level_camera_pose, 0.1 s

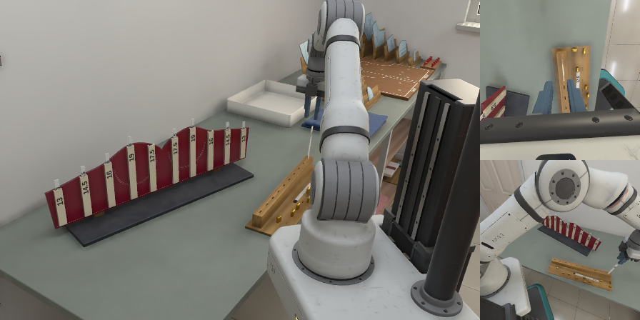R 256 561 1429, -1 100 1, 89 1 -46, 22. Base. Camera 768, 2 46 89, 100 -4 0
R564640607499600501589501454022 B500500500

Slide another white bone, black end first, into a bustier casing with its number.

R565646606499600501589501454022
